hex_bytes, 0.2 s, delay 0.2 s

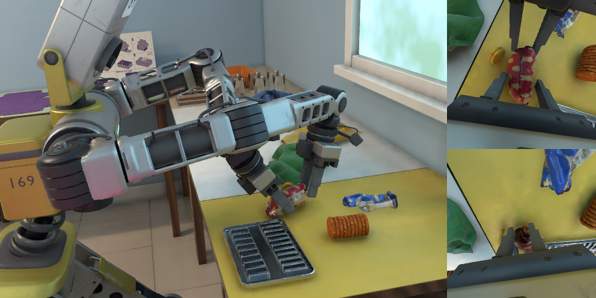R 161 475 976, -25 96 -9, 34 0 -94, 30. L 97 489 948, 54 82 18, 31 0 -95, 60. Base. Camera 514, -3 35 94, 100 7 0

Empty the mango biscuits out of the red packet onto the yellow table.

71F8127C18008008007587F4804728800800800747800800800
